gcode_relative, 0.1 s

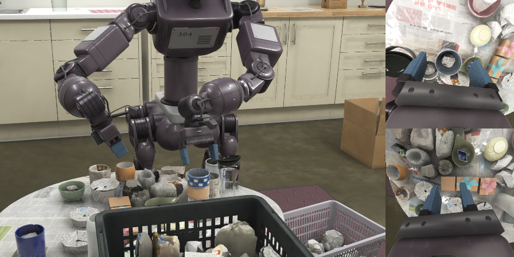R 768 -369 230, -8 46 -89, 98 18 1, 41. L 819 -115 197, 44 7 -89, 16 -99 0, 90. Camera 2212 -496 769, -92 23 -31, 24 97 1

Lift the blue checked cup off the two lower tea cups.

T1 G91 G1 X0.0 Y0.1 Z0.0
T2 G91 G1 X-0.5 Y-0.3 Z-11.3 A0.0 B0.0 C0.0 S87.0
